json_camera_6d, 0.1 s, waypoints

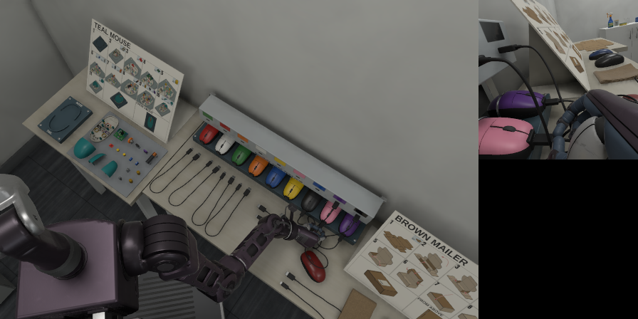R 271 233 1291, 61 -17 78, 64 68 -35, 0, tips 12 33 89, 17 42 90, 6 37 56, -8 35 50, -18 34 45. Base. Camera 1293, 2 -43 -90
{"arm": {"position": [0.271, 0.233, 1.291], "rotation": [0.469, -0.712, -0.522, 0.642, 0.681, -0.353], "gripper": 0.000, "thumb": [0.012, 0.033, 0.089], "index": [0.017, 0.042, 0.090], "middle": [0.006, 0.037, 0.056], "ring": [-0.008, 0.035, 0.050], "little": [-0.018, 0.034, 0.045]}, "base": [0.000, 0.000, 0.000]}

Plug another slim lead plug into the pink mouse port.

{"arm": {"position": [0.268, 0.233, 1.282], "rotation": [0.469, -0.712, -0.522, 0.640, 0.682, -0.354], "gripper": 0.015, "thumb": [0.015, 0.018, 0.091], "index": [0.014, 0.059, 0.091], "middle": [0.005, 0.036, 0.062], "ring": [-0.008, 0.034, 0.055], "little": [-0.018, 0.033, 0.049]}, "base": [0.000, 0.000, 0.000]}
